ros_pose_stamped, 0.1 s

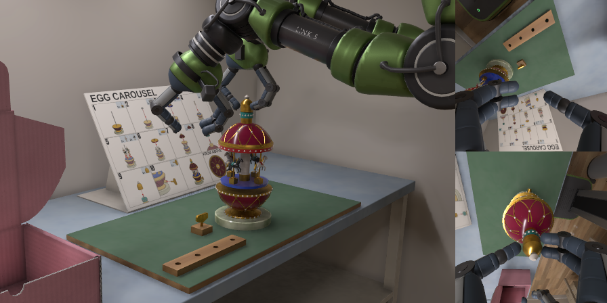R 518 32 258, -11 12 -99, -96 -26 8, 28, tips 0 -23 129, 12 22 131, -12 22 131. L 487 232 241, 28 -20 -94, 58 82 0, 35, tips 0 27 129, 12 -26 131, -12 -25 130. Base. Camera -168 923 422, 62 -75 -22, -77 -64 3
right_pose: {position: {x: 0.5177, y: 0.0322, z: 0.2576}, orientation: {x: -0.789, y: 0.609, z: 0.079, w: 0.012}}
right_gripper: {position: 0.0275}
right_thumb: {thumb_x: 0.0000, thumb_y: -0.0230, thumb_z: 0.1291}
right_index: {index_x: 0.0115, index_y: 0.0216, index_z: 0.1308}
right_middle: {middle_x: -0.0115, middle_y: 0.0218, middle_z: 0.1307}
left_pose: {position: {x: 0.4866, y: 0.2320, z: 0.2413}, orientation: {x: 0.298, y: 0.938, z: -0.054, w: 0.166}}
left_gripper: {position: 0.0348}
left_thumb: {thumb_x: 0.0000, thumb_y: 0.0266, thumb_z: 0.1292}
left_index: {index_x: 0.0115, index_y: -0.0255, index_z: 0.1309}
left_middle: {middle_x: -0.0115, middle_y: -0.0251, middle_z: 0.1305}
base: {forward: 0.0000, left: 0.0000, turn_left: 0.000}

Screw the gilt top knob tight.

right_pose: {position: {x: 0.5179, y: 0.0323, z: 0.2569}, orientation: {x: -0.787, y: 0.612, z: 0.080, w: 0.011}}
right_gripper: {position: 0.0178}
right_thumb: {thumb_x: 0.0000, thumb_y: -0.0179, thumb_z: 0.1291}
right_index: {index_x: 0.0115, index_y: 0.0166, index_z: 0.1308}
right_middle: {middle_x: -0.0115, middle_y: 0.0168, middle_z: 0.1307}
left_pose: {position: {x: 0.4868, y: 0.2321, z: 0.2412}, orientation: {x: 0.298, y: 0.938, z: -0.054, w: 0.166}}
left_gripper: {position: 0.0349}
left_thumb: {thumb_x: 0.0000, thumb_y: 0.0267, thumb_z: 0.1292}
left_index: {index_x: 0.0115, index_y: -0.0253, index_z: 0.1309}
left_middle: {middle_x: -0.0115, middle_y: -0.0248, middle_z: 0.1305}
base: {forward: -0.0001, left: -0.0001, turn_left: 0.000}
